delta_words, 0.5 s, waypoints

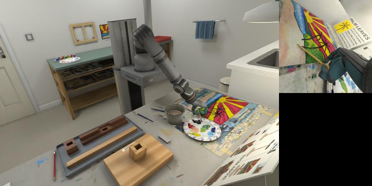R 287 541 728, 0 100 1, 97 0 -23, 6, tips 15 27 90, 15 53 92, 5 37 61. Base. Camera 551, -4 45 89, 100 10 0

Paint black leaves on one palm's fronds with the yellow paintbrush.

R up 38 away 1 tipnear 20 tipleft 5t500500500i500500500m500500501 B500500500
